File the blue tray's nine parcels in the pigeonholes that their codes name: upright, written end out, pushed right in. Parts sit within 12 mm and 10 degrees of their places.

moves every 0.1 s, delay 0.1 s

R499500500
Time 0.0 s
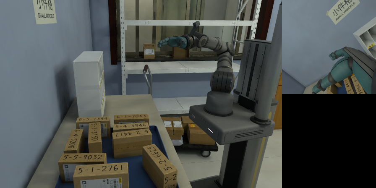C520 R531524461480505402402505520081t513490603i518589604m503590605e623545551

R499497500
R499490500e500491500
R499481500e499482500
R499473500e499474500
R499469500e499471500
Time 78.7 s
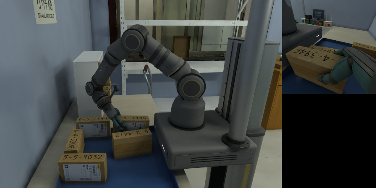C520 R482603445564577506510500400040t513513604i517566605m503567605e497515442

R500438502500514498500
R500445502500519498500
R500454503500523498500
R500461505500525498500
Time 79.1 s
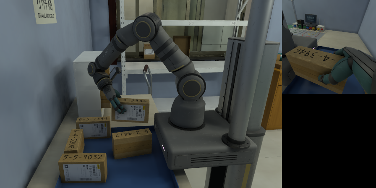C520 R482586445565576496494500400040t513513604i517566605m503567605e505508442

R501468510500525498500
R502475519500525498500
R503483526500525498500
R504491533500525498500
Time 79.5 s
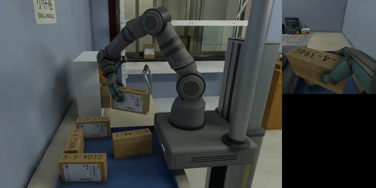C520 R483576449562575478465501406040t513513604i517566605m503567605e513503443

R505498535500525498500
R505503535500525498500
R505507535500525498500
R505509534500524499500
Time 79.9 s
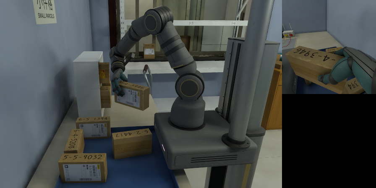C520 R484575459555574460440502420040t513513604i517566605m503567605e515502448

R506509534500524499500
R506509534500525499500
R506509534500525499500
R505509533500525499500
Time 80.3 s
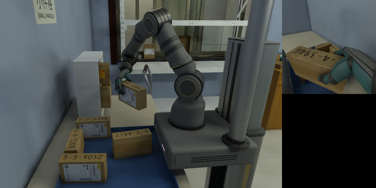C520 R485578470542573446419503441040t513513604i517566605m503567605e515504453

R505508533500525500500
R505507533500525500500
R505506533500525500500
R505506533500524499500
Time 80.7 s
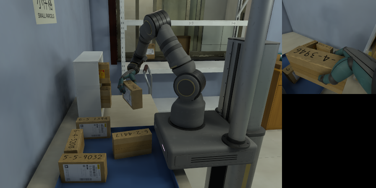C520 R487581481525573436406503467040t513513604i517566605m503567605e515506458

R505506532500524500500e507503513
R505506532500525500500
R505505532500525500500
R505505532500525500500
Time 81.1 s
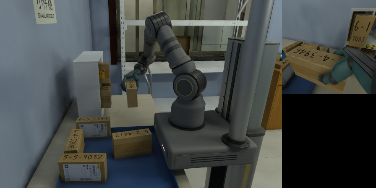C520 R488583493503573431400503498040t513513604i517566605m503567605e517507463

R505504532500525500500
R505504531500525500500t501525494
R505503531500525500500
R505504531500525500500
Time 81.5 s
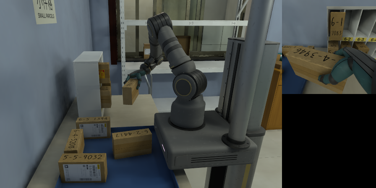C520 R489585503486572433403503523040t512513605i517566605m503567605e518508466

R504504531500525501500
R503504531500525501500
R503504531500525501500
R502505530500525501500
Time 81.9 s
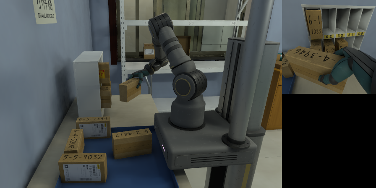C520 R490586514467572439414502550040t512513604i517566605m503567605e519508468

R502506530500525501500
R502506530499525501500
R501506530499525501500
R500507530500525501500
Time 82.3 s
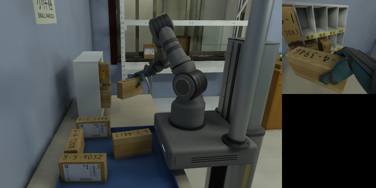C520 R490588524450571451432502573040t512513604i517566605m503567605e520509469

R499508529500525501500
R499509529500525501500
R498509529500525501500
R498510530500525501500
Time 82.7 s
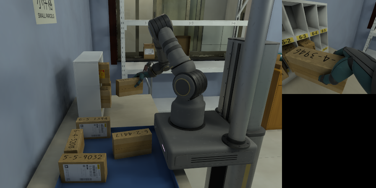C520 R489591535437570467455502589040t512513604i517566605m503567605e519509469

R496511533500525501500
R495513539500524501500
R494514541500519500500
R493512538500513500500
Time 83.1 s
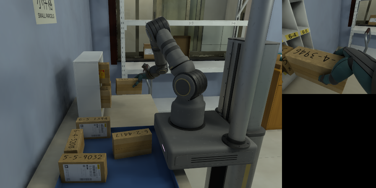C520 R488595547429569486482502598040t512513604i517566605m503567605e517512470

R494509528
R496505516
R498501506
hold
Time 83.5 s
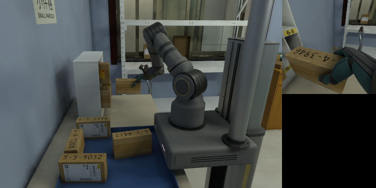C520 R486598557429570492490502599040t512513604i517566605m503567605e514517475

hold
Rt503525494m500492499
hold
R496499499
R489499498500501501500
R478498497
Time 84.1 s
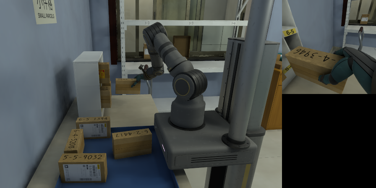C520 R486598557429570492490502600040t512513604i517566605m503567605e514517475

R467498496
R459499495
R455499495e485504491
R454500496e484506491
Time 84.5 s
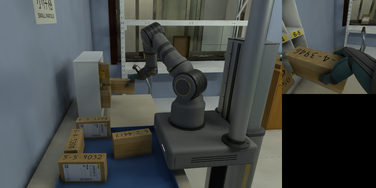C520 R475598555428569492491502600040t512513604i517566605m503567605e512517473

R453499498
R454499499
R454499499
R456499497500500500500
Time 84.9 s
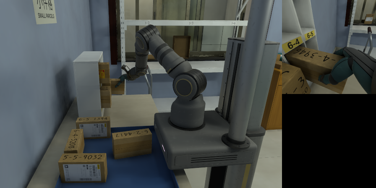C520 R458598555428569492491502600040t512513604i517566605m503567605e506520470

R461500496
R468500496
R477501498
R486501499
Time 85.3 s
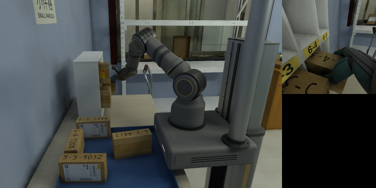C520 R447598554428569492491502600040t512513604i517566605m503567605e504522470

R492500499
hold
hold
Rt503519496i500488498m500494499
R498498500t501507500i500496500m500498500
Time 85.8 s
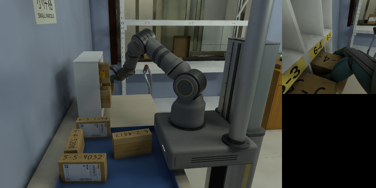C520 R445598553428569493491502600040t512513604i517566605m503567605e503523469

R498496500t500499500i500501500m500501500
R498494499t500499500
R499494499t500499500i500502500m500502500
Ri500502500m500503500
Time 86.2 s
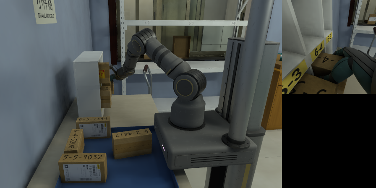C520 R444597553428569492491502600046t511510605i516568605m503568605e503523469

Rt501495500i501506500m500506500
R500500500t501494500i501507500
Ri501506500m501502500
Rt501497499i501501500
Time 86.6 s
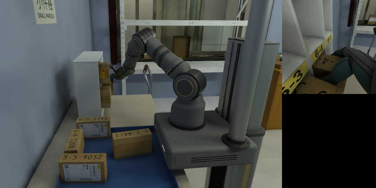C520 R444596553428569492491502600056t512505605i517575605m503574605e503522469

Ri500498500
hold
R505499500t501499500
R515498501t501500500
R529498503e506493500
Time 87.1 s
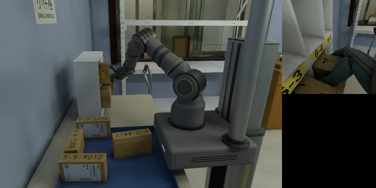C520 R445596553428569492491502600056t513504604i517573605m504573605e503522469

R543499504t500501501e509492502
R550499505t499502501
R552500505
R544501501500497500500
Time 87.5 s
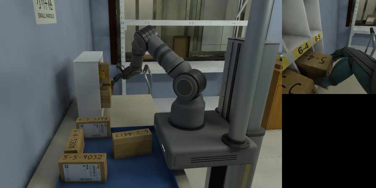C520 R457596555428569492491502600056t513505605i517573605m504573605e506520470

R530503492500490500500
R513505484499483499500
R497506480499479499500
R485505482500481500500
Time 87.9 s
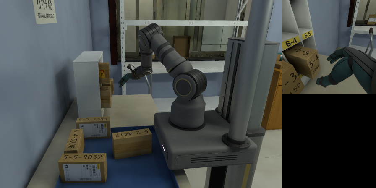C520 R468597553429569486482502598054t513506605i517573605m504573605e510518472

R475504487500488500500
R472501492
R475500495
R481500497
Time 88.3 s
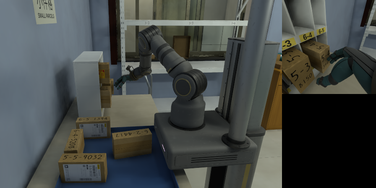C520 R462598548433569474466502594054t513506605i517573605m504573605e509520474

hold
hold
Ri501501500
R497500499500499500500i502501500
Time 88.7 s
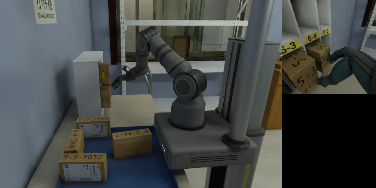C520 R458598547433569475467502594054t513506605i517572605m504573606e508521473

hold
hold
hold
Ri502502500 B495498500
B485494500
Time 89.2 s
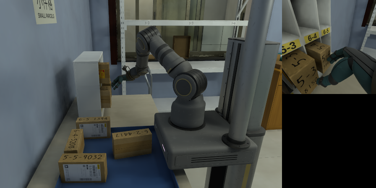C520 R458598548433570474466502594054t512506605i517572605m504573606e508521473

Ri502502500 B473488500
Ri500501500 B462483499
Ri499499500 B453479499
Ri499499500 B445476499
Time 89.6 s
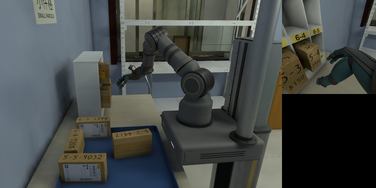C520 R469599554433570474466502594055t512506605i519574605m504573605e517521478

B441474500
B438473500
R500499500 B439474500
B441475499
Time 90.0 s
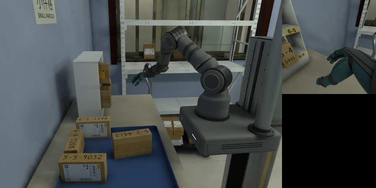C520 R493598568433569474466502594054t512506605i518573605m504573605e540521491

B447477499
B454480499
B463484500
B474488500
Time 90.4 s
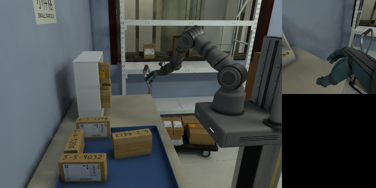C520 R514598580433569474466502594054t512506605i518573605m504573605e561521504

B486493500
hold
hold
hold
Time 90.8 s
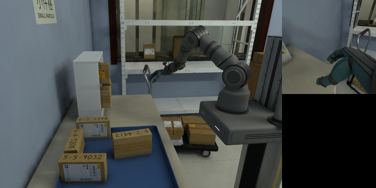C520 R518598582433569474466502594054t512506605i518573605m504573605e568521508

hold
hold
hold
hold
R505500500t500497500i500503500m500502500
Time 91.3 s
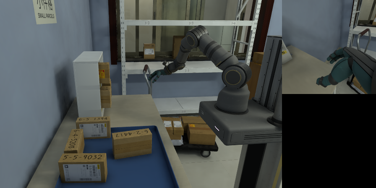C520 R518598582433569474466502594054t512506605i518573605m504573605e568521508

R509500498
R506502491
R499504480
R489508464501501501500
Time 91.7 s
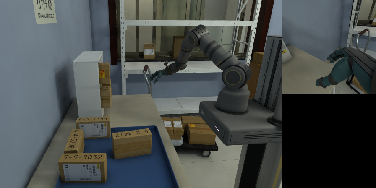C520 R520599581433569474466502594059t512504605i518575605m504575605e569520508

R483511450502502501500
R478513439503503502500
R477515434503504502500
R476515431503504502500e487490463
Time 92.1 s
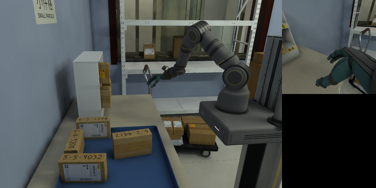C520 R515602565431569478469499595059t512503605i518576605m504575605e567515500

R477515431503503502500e485494462
R478514430503503502500
R479512430502503502500
R481510430501502502500
